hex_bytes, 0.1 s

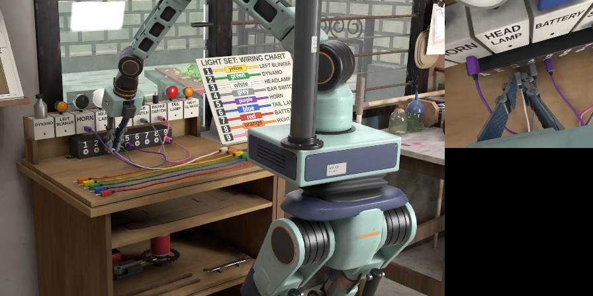R -312 475 1786, -26 91 34, 79 0 61, 12. Camera 530, 0 26 97, 100 -1 0

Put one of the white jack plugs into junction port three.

82E802816800800800FFF
